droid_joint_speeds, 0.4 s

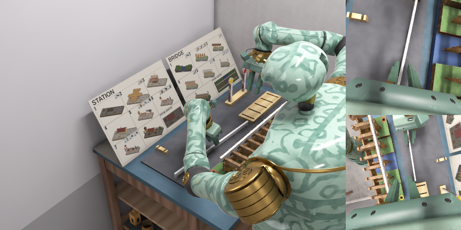R joints 102 77 -81 116 142 -108 -14, 421 -327 232, 1 28 -96, 100 -3 0, 23. L joints 57 -15 -49 66 77 -107 -5, 486 -165 57, -4 -41 -91, -100 8 0, 22. Torso joints 276. Base. Camera -203 788 1037, 55 -59 -59, -75 -66 -5

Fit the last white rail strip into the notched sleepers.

[0.00, 0.00, 0.00, 0.00, 0.00, 0.00, 0.00, 0.79, -0.03, 0.00, -0.02, -0.05, -0.06, 0.09, -0.07, 0.80, 0.000, 0.000, 0.000, 0.000]
